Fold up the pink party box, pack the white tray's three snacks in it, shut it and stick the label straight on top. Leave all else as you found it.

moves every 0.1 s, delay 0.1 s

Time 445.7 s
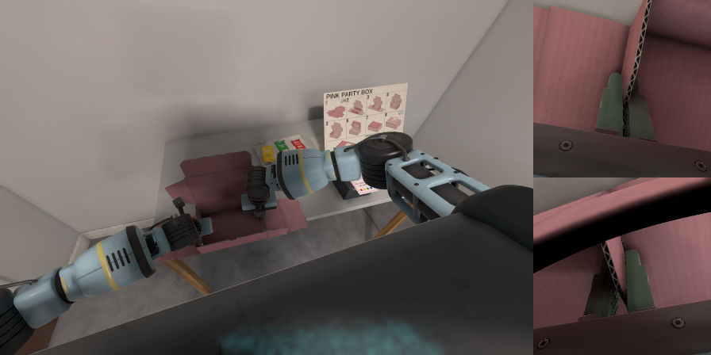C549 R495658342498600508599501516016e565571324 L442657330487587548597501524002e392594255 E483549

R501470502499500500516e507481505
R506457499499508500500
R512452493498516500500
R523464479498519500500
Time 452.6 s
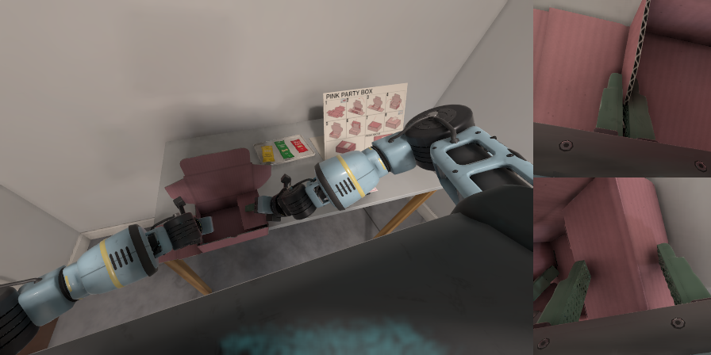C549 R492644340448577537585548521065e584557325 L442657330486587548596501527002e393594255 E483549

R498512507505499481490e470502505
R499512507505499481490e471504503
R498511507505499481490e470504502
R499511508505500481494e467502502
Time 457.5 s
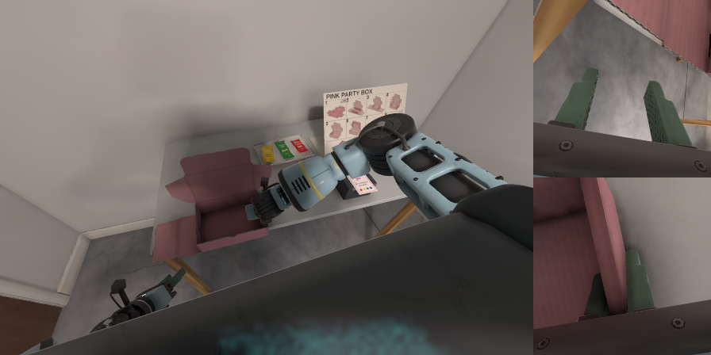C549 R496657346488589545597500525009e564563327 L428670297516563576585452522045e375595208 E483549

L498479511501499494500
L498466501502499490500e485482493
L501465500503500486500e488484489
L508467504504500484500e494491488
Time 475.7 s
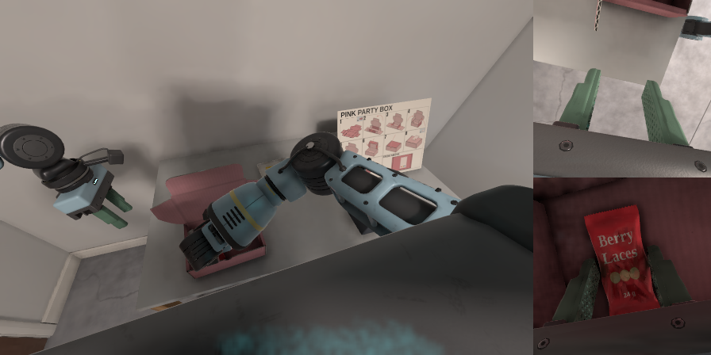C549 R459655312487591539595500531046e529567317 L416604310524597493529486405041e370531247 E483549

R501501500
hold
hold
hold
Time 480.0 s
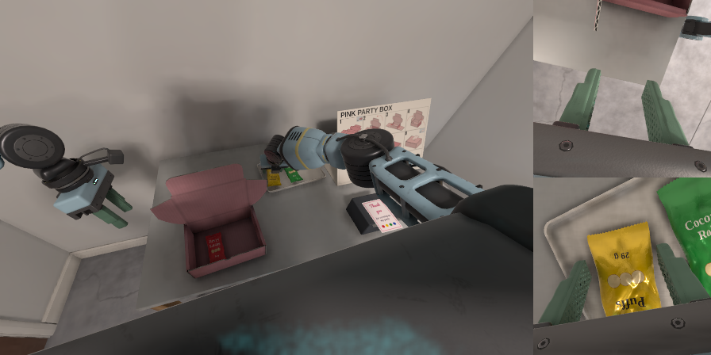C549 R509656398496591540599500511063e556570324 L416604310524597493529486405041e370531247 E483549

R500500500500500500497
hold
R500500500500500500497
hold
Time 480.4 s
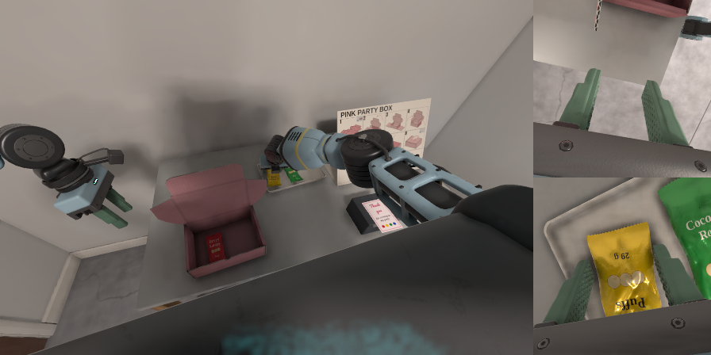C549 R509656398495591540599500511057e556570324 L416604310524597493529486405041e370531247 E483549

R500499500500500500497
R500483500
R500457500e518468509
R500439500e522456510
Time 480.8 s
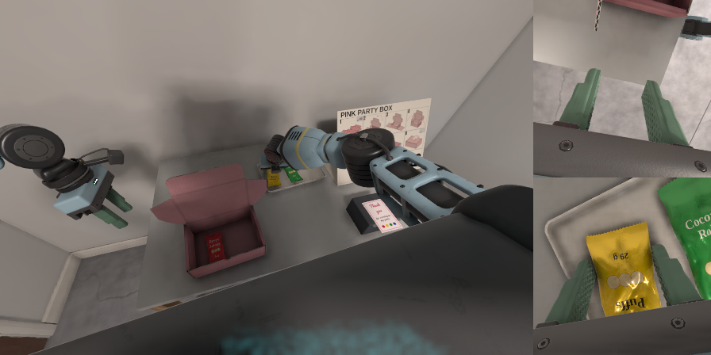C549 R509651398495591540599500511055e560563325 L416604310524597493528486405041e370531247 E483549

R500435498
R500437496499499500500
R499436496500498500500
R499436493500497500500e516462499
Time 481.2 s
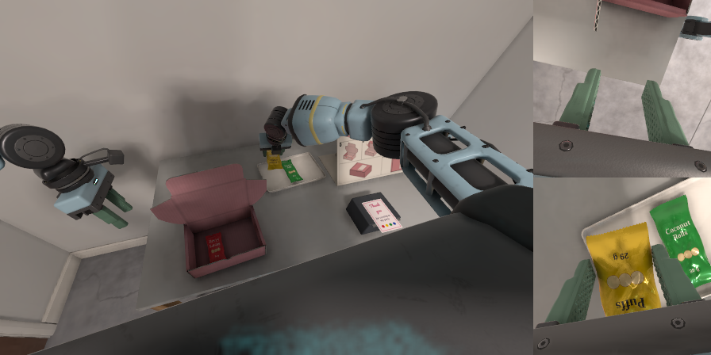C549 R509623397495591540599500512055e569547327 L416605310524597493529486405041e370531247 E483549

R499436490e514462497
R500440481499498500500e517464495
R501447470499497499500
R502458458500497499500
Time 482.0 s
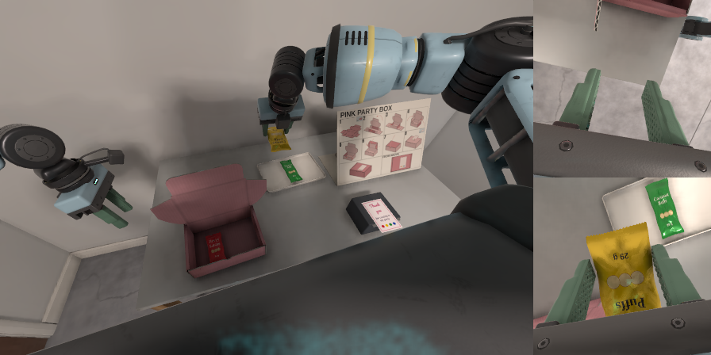C549 R509587370492591540598500519055e585525322 L416605310524597493529486405041e370531247 E483549

R487501437500498500500e496491498
R478506441500497500500e482494503
R470512446499497500500e468497507
R464523454499498500500e457505510
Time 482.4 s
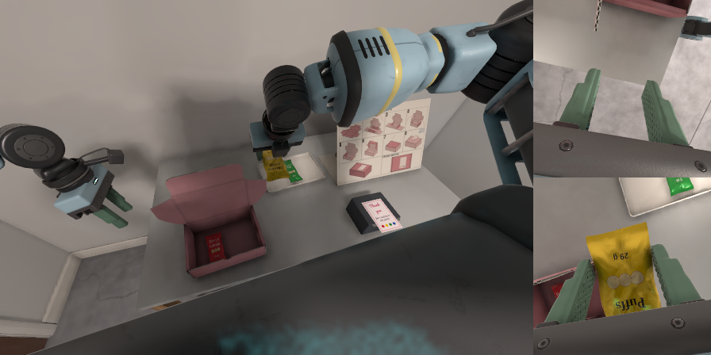C549 R503587344491591540597500523055e584521321 L416604310524597493529486405041e370531248 E483549

R461532464500498500500e450512510
R463543474500497500500e450521508
R467552482499497500500e455530507
R473556489499497500500e462535504
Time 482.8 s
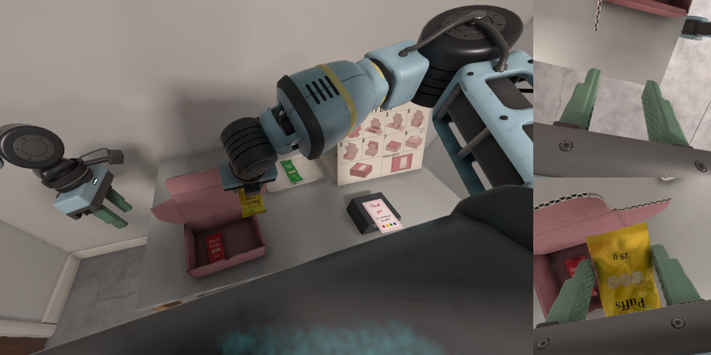C549 R488601328489591540597500526055e564526325 L416604310524597493529486405041e370531247 E483549

R478560492e468540502
R483560495500498501500e474541499
R488563497500498501500e479543498
R492561498500498500500e483542496
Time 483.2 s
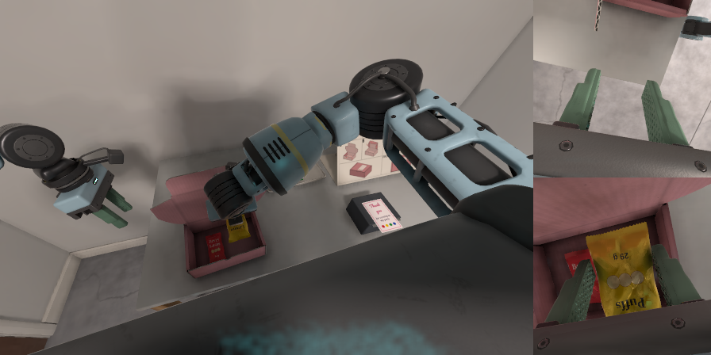C549 R477626324488592539596500529055e549542326 L416604310524597493529486405041e370531247 E483549

R495556499e487539494
R497546500e491531493
R499536500e494524495
R500522500
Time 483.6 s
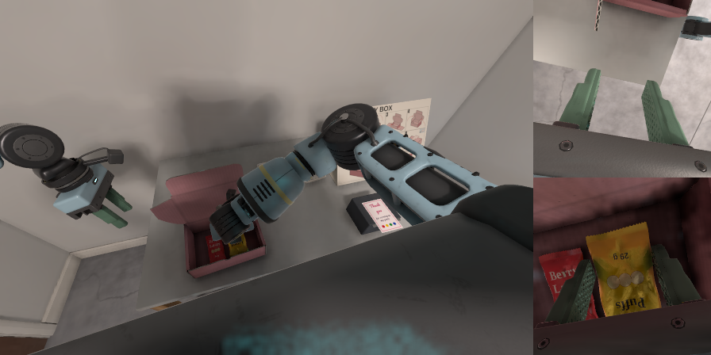C549 R474650323488592538595500531055e543558324 L416604310524597493529486405041e370531247 E483549

R501511500500500500511
R500503501
hold
hold
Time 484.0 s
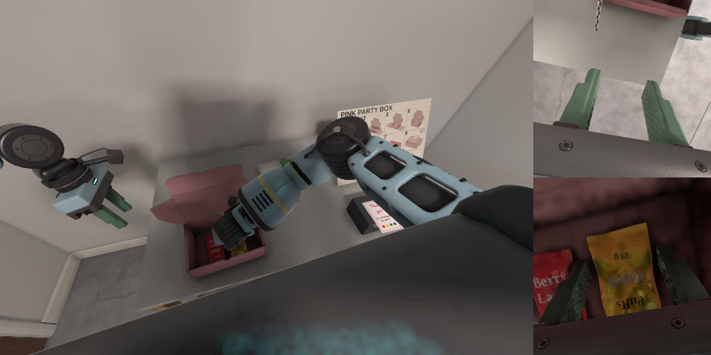C549 R474656323488591539595500531066e542563323 L416604310524597493529486405041e370531247 E483549

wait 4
R501499500
hold
hold
R500496501
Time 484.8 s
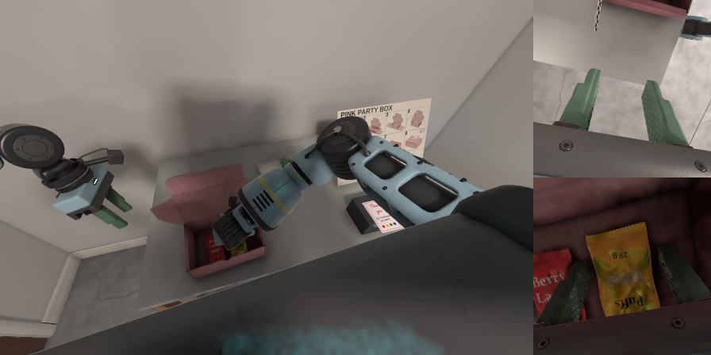C549 R475656323488592538595500531066e542562323 L416604310524597493529486405041e370531247 E483549

R501474501
R503450501e511465508
R508440502e516456508
R515442503e522457506
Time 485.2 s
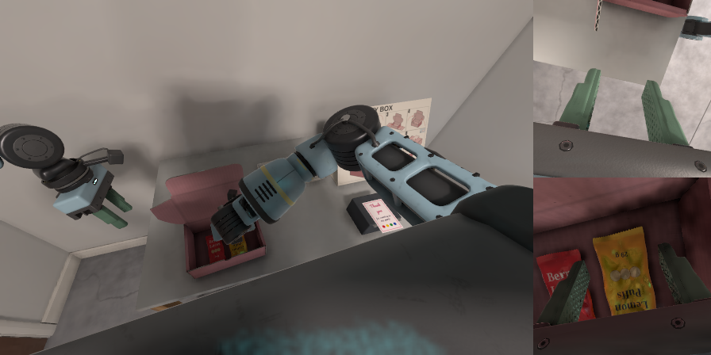C549 R475645324488591538595500531066e545555325 L416604310524597493528486405041e370531247 E483549

R528451507e535463506
R540464512500499500500e547470504
R550486518e554484501
R553503523e556495498
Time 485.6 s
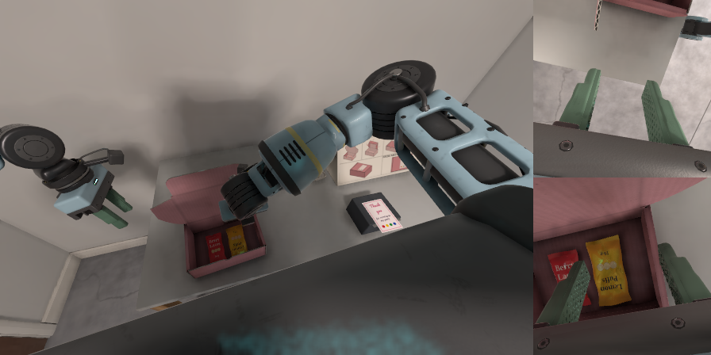C549 R487624326487591538595500531066e559539327 L416605310524597493529486405041e370531247 E483549

R552515528e554503495
R549518533e549506493
R544518539500500500500e547513490
R539519543e540517489
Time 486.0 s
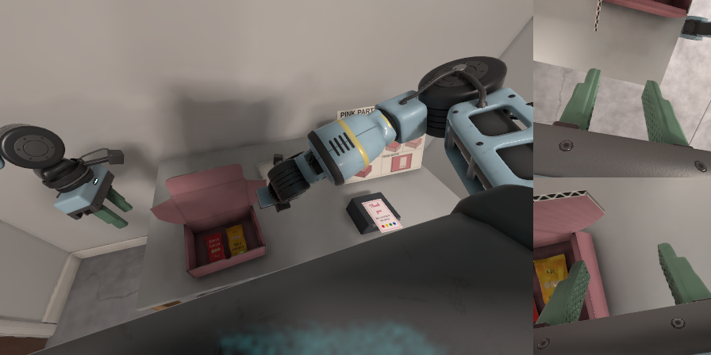C549 R509628338487591539595500532066e582539325 L416604310524597493529486405041e370531247 E483549

R534515550
R529513553e519513493
R522512556
R516511558
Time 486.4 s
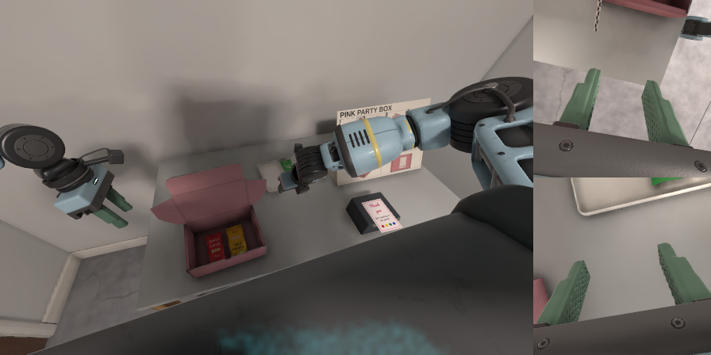C549 R524635359487591538595500532066e595545321 L416605310524597493529486405041e370531248 E483549

R510509560
R506511559500499500500
R500513555
R497515551e463520508
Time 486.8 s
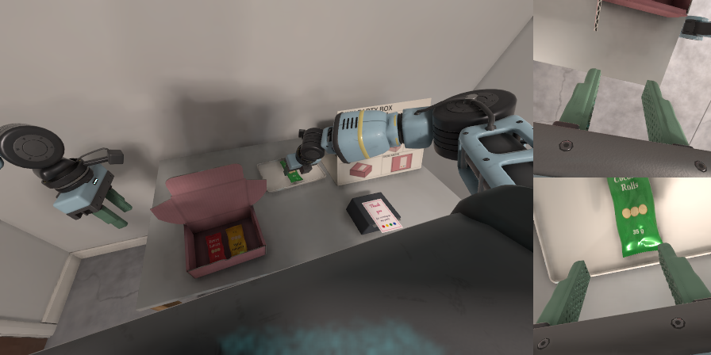C549 R530639384487592538595500532066e590550323 L416604310524597493529486405041e370531247 E483549

R496512536
R497505516501500500500
hold
hold
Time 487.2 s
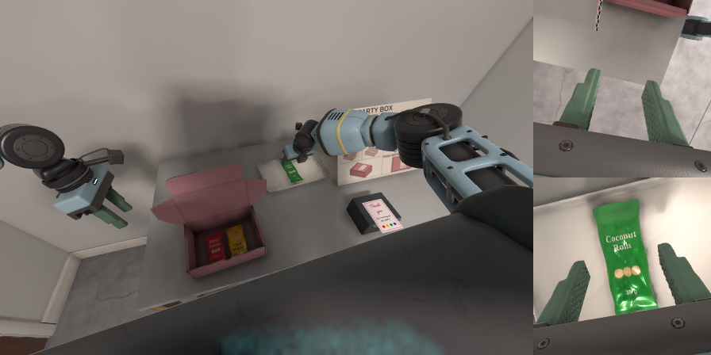C549 R529644399487592538595500532066e579557325 L416604310524597493529486405041e370531247 E483549

hold
hold
R499500500
R499500500
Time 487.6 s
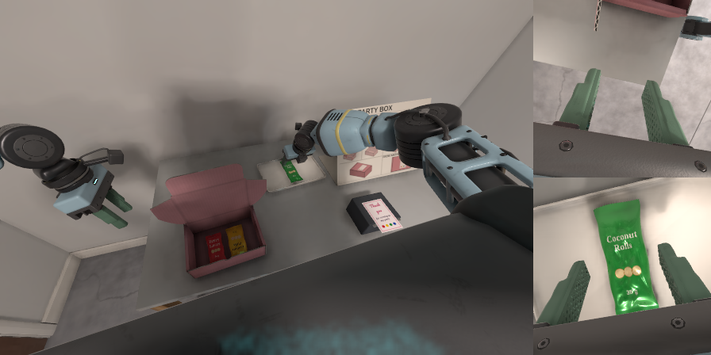C549 R529644399487591538595500533066e579557325 L416604310524597493529486405041e370531247 E483549

R499500500
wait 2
R500503500
R501516500500502500500
R501529500500503500500
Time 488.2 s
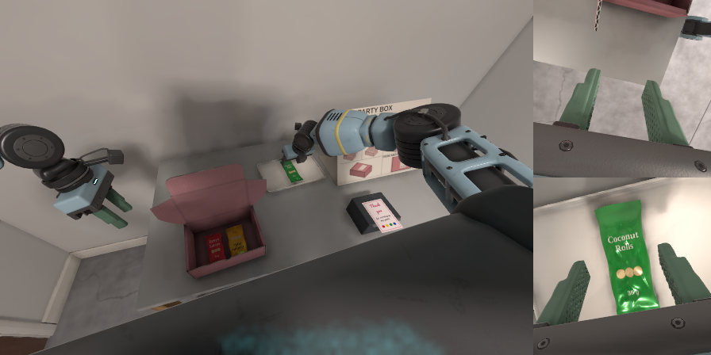C549 R529644400487591538595500532066e579557325 L416604310524597493529486405041e370531247 E483549

R501528500
R500519500500501500497
R500509500500500500496
R500505499500500500497
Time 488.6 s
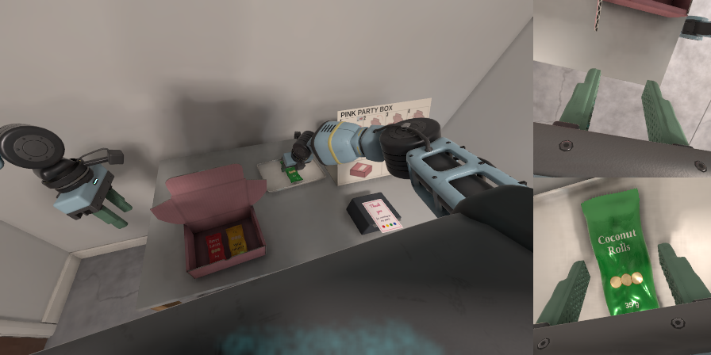C549 R529655399488592538596500530062e574565324 L416604310524597493529486405041e370531247 E483549

hold
R500501500500500500497
hold
R500500500500500500497
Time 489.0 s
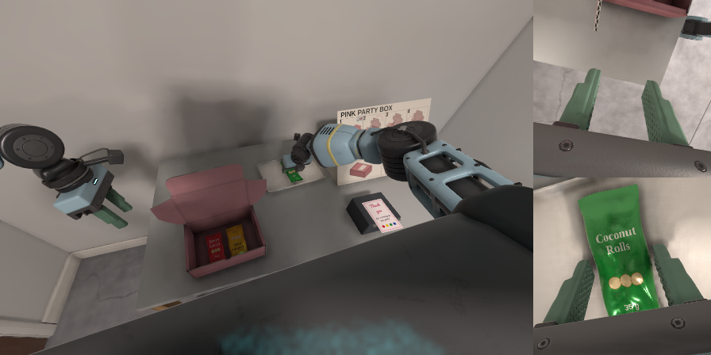C549 R529656399488591539595500530057e574566324 L416604310524597493529486405041e370531247 E483549

hold
R500500500500500500497
hold
hold
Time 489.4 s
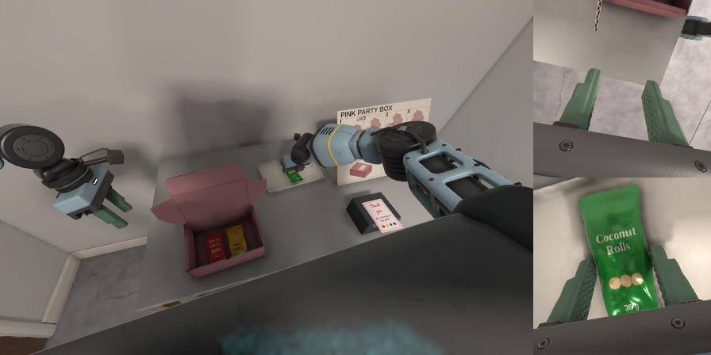C549 R529656399488591539595500530052e574566324 L416604310524597493529486405041e370531247 E483549

hold
hold
R501499499
hold
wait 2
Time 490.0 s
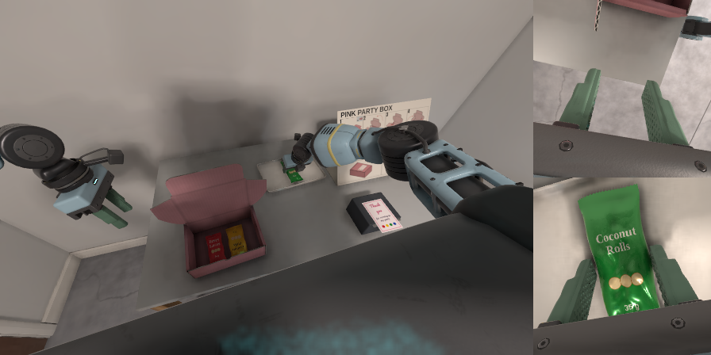C549 R529655399488591539595500530052e575565324 L416604310524597493529486405041e370531247 E483549

R499473499e510478503
R499446497500499500500e521460504
R499432493500496500500e528454500
R499436486500491500500e529460496
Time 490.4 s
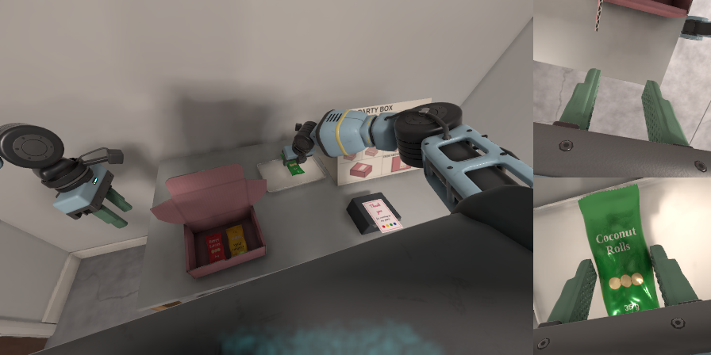C549 R529641398487591539595500531052e579557325 L416604310524597493529486405041e370531247 E483549

R497437481500486500500e532463492
R496441473499482500500e532467489
R493449462499480500500e532473487
R491455454500480500500e531477485
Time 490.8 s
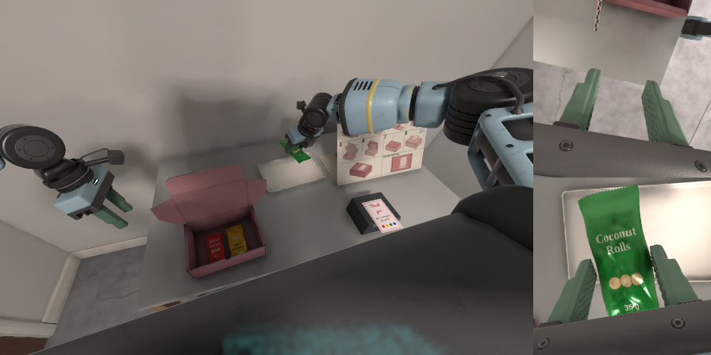C549 R527612386478591535584500554052e596538321 L416604310524597493529486405041e370531247 E483549

R489470444499479500500e528484485
R487482439499479500500e524490486
R485494437500480500500e518496489
R483504437500480500500e512500493
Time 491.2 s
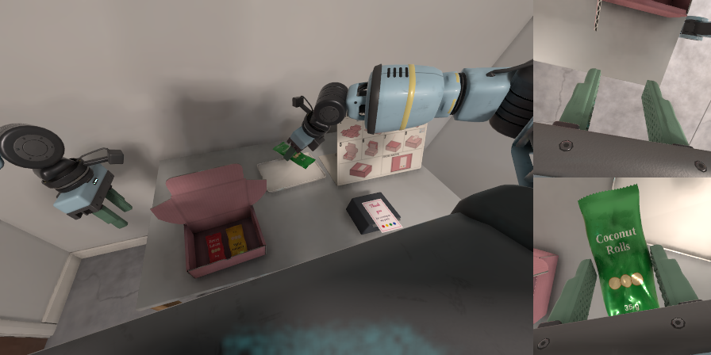C549 R522604365470591528567499574052e604534316 L416604310524597493529486405041e370531247 E483549

R480511438499480501500e504503498
R476515440499479501500e495504504
R471518443499479500500
R466518448499480500500
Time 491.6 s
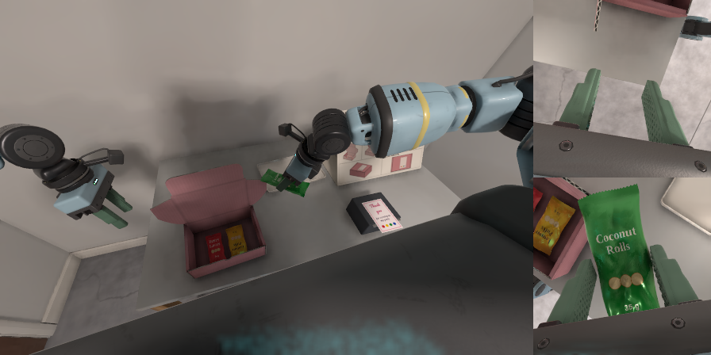C549 R513609338463591518542500591052e606534315 L416604310524597493528486405041e370531247 E483549

R458516455500480500500
R451516462500480500500e450506520
R445516471500480500500e441506519
R443519478499480500500e439511515
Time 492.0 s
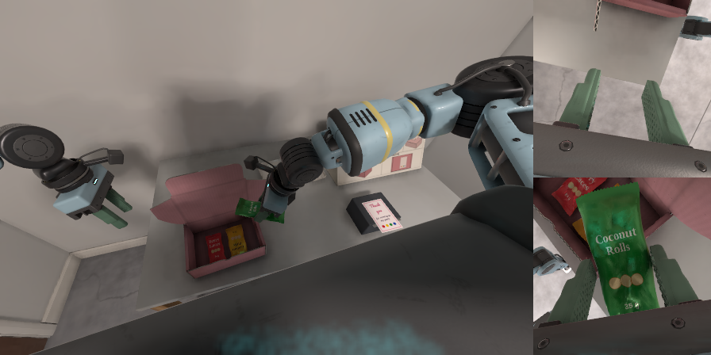C549 R494616321460591506514499599052e590537323 L416604310524597493529486405041e370531247 E483549

R448531483499480500497e442521510
R456541488500480501496e449528505
R469553492500481501508e460536500
R481559495500482501500e470541497
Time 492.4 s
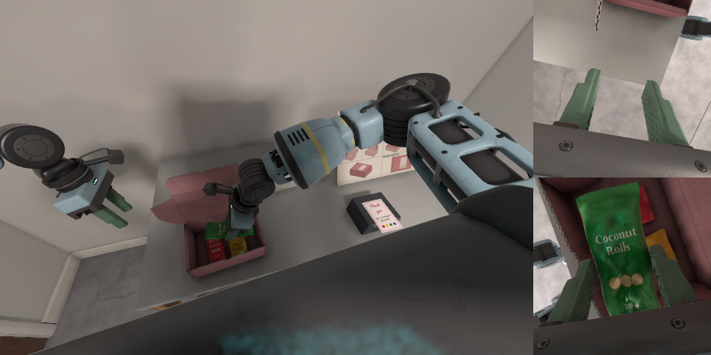C549 R472631314460592493483500599052e565545328 L416604310524597493529486405041e370531247 E483549

R491551498500488501500e482534495
R498540499500495500500
R501523501
R501511501501500500511
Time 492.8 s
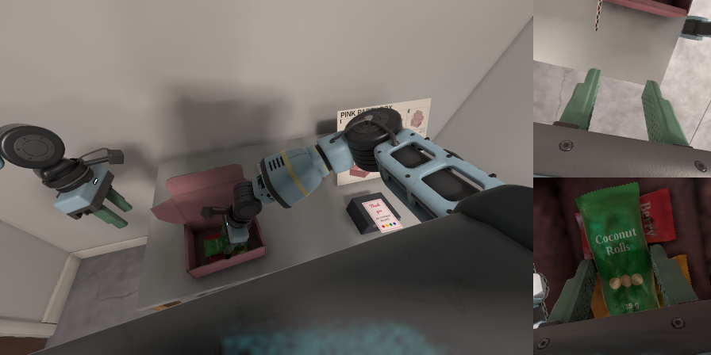C549 R468651312461591487469500595052e556560326 L416604310524597493529486405041e370531247 E483549

hold
R501501501
hold
hold
hold
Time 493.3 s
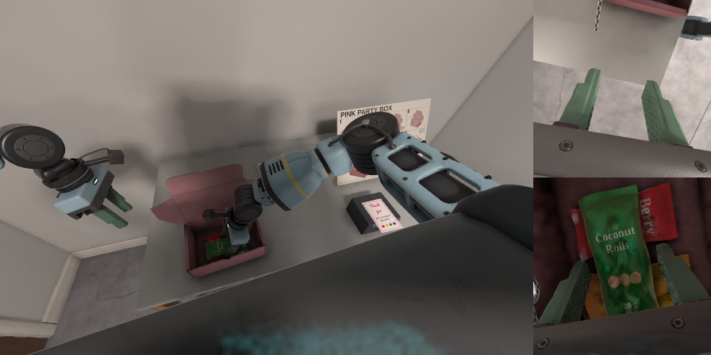C549 R469652313461591488469500595063e555562326 L416605310524597493529486405041e370531247 E483549

R515482508 L508494512505499501500
R530464515500500500497 L516490523509498503500
R540457517e546467504 L520499524508498503500e512494517
R545463514499500500500e549471500 L519512519e512500520
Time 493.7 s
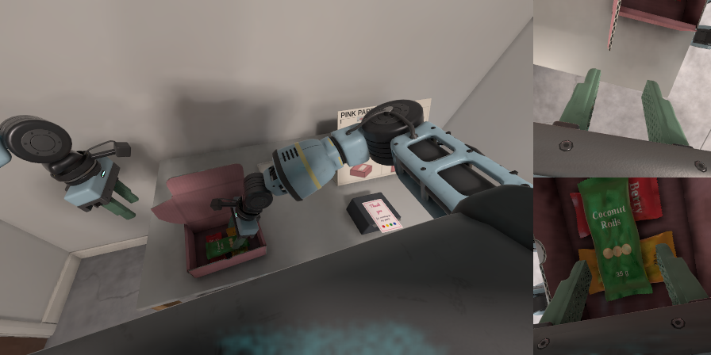C549 R477643317461591488469499595060e563556327 L421602316521598501530495405041e372530250 E483549

R545468515498500503497e555480494 L511512511501500500500
R545472518496500506500e561489488
R544473522495500511497
R543477526493500515500
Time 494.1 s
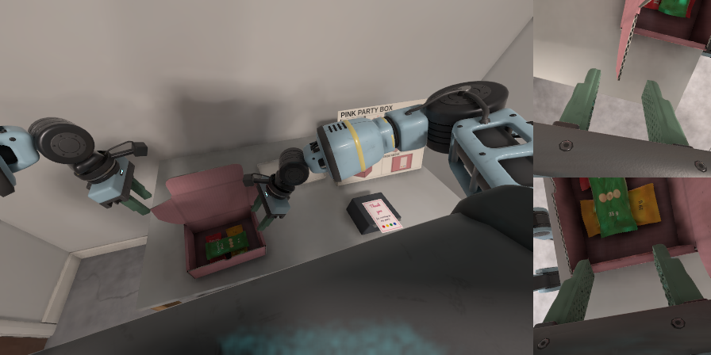C549 R497629324455588485470501595054e587547324 L425606320521598503531497405041e375530255 E483549

R535477535492500517497
R524477541492500517500
R500478542495500512497
R479481538e476501513
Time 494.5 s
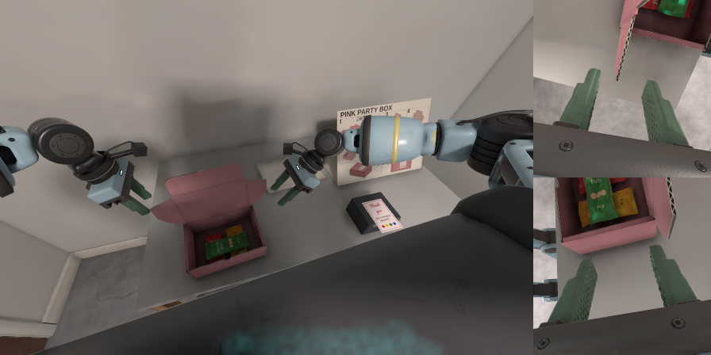C549 R510619339436573477470504595048e607553314 L424606320521598503531497405041e375530255 E483549

R478488523500499501497
L499501500
R500501500500500500497
hold
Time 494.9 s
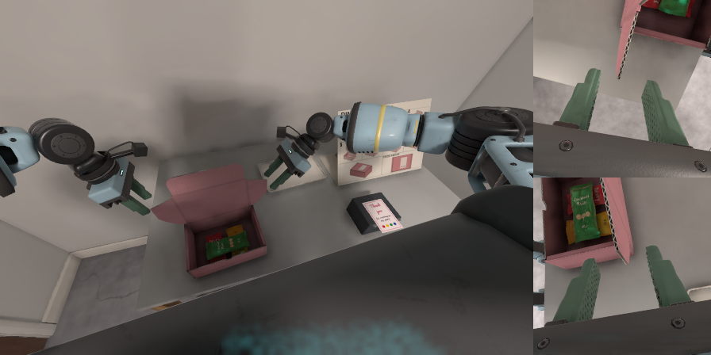C549 R504615347435572476469504595042e601554318 L424606320521598503531496405041e375530255 E483549

hold
hold
hold
L499500500
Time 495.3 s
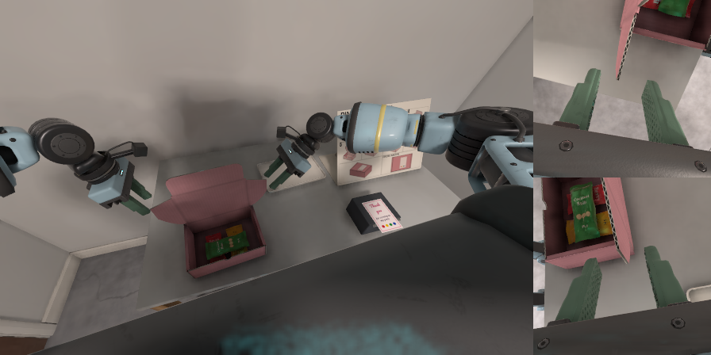C549 R504615347435572476469503595042e601554318 L424606320521598503531497405041e375530255 E483549

R500500500500500500497
hold
hold
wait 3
R495510498 L505510501
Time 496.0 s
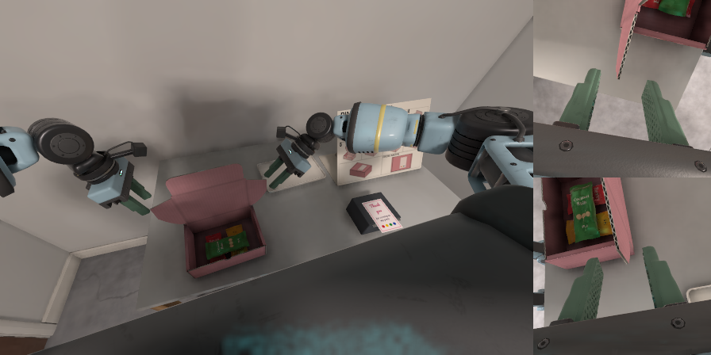C549 R504615347435572476469504595039e601554318 L424606320521598503531497405041e375530255 E483549

R489519496500500499496 L509521502500500500496
R486522494 L508527502
R485517495500501500500 L506524502500500500496
R490511496500501500496 L503515500
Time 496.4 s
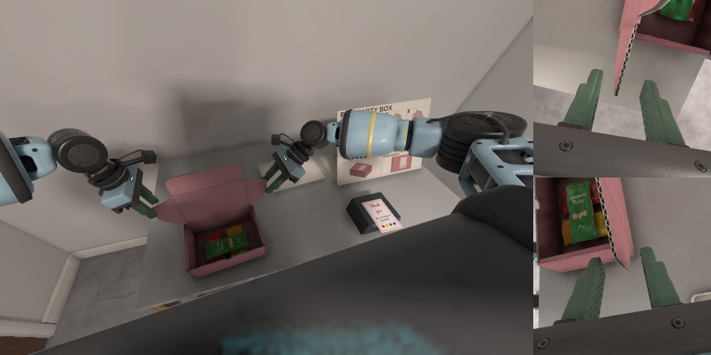C549 R500621346435572476469504595035e597557319 L427613320521598503531496405037e376534258 E483549

L501505500500500500496
R500499500500500500496
R501500500 L501500500500500500496
R500500500500500500496
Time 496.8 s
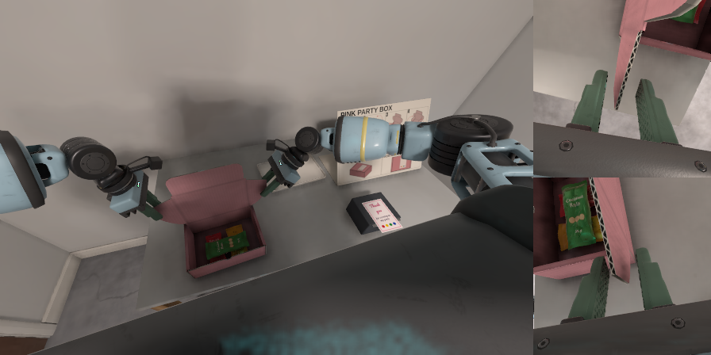C549 R497624345435572476469504595027e595558320 L427617321521598503531496405029e377536259 E483549

R500500500 L500500500500500500496
R500500500500500500496
L500499500500500500496
R500500500500500500496
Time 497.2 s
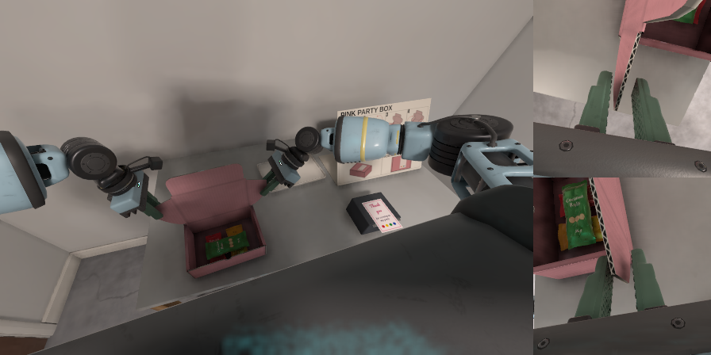C549 R497624345435572476469504595019e595559320 L428617321521598503531496405021e377536259 E483549

L500500500500500500496
R500500500500500500496
L500500500500500500497
R500500500500500500497 L500500500
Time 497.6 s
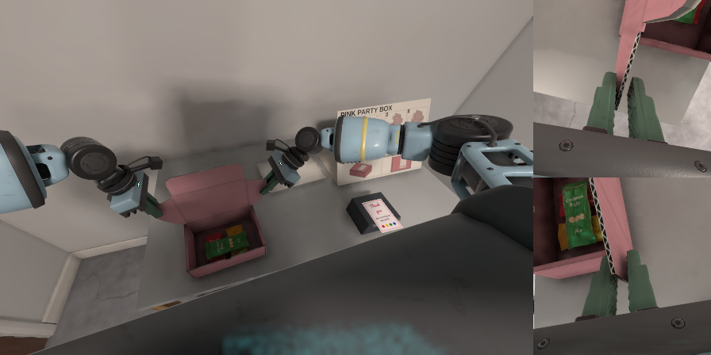C549 R497624345435572476469504595011e595559320 L427617321521598503531496405013e377536259 E483549

L500500500500500500497
R500500500500500500497
L500500500500500500497
hold
